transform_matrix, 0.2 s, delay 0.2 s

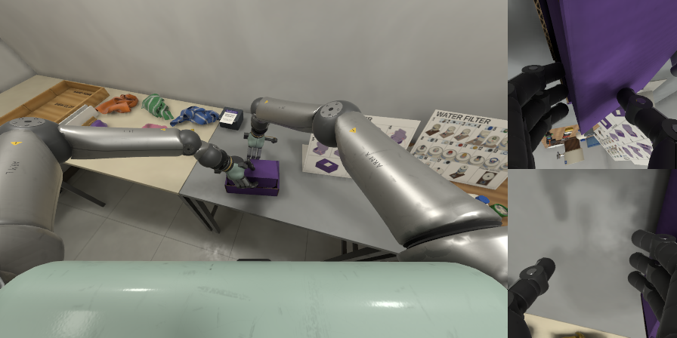R 693 6 884, 18 13 -98, -98 5 -17, 74, tips 0 -47 145, 23 45 147, 0 44 147, -23 44 147. L 502 13 941, 18 -56 -81, 96 -8 27, 48, tips 0 34 145, 23 -33 146, 0 -31 147, -23 -31 147. Base. Head 0 56. Camera 127 2 1551, 56 0 -83, 0 -100 0
right matrix: -0.029 -0.983 0.179 0.693 -0.990 0.052 0.128 0.006 -0.135 -0.174 -0.976 0.884; gripper: 0.074; thumb: 0.000 -0.047 0.145; index: 0.023 0.045 0.147; middle: 0.000 0.044 0.147; ring: -0.023 0.044 0.147
left matrix: 0.218 0.959 0.179 0.502 0.827 -0.084 -0.557 0.013 -0.519 0.269 -0.811 0.941; gripper: 0.048; thumb: 0.000 0.034 0.145; index: 0.023 -0.033 0.146; middle: 0.000 -0.031 0.147; ring: -0.023 -0.031 0.147
base: 0.000 0.000 0.000
head: 0.003 0.976

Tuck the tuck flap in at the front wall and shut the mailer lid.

right matrix: -0.028 -0.983 0.181 0.693 -0.991 0.052 0.127 0.006 -0.135 -0.175 -0.975 0.884; thumb: 0.000 -0.047 0.146; middle: 0.000 0.045 0.147; ring: -0.023 0.046 0.147
left matrix: 0.080 0.986 -0.146 0.499 0.921 -0.129 -0.368 0.014 -0.381 -0.105 -0.918 0.931; gripper: 0.047; thumb: 0.000 0.033 0.145; index: 0.023 -0.028 0.146; ring: -0.023 -0.032 0.146
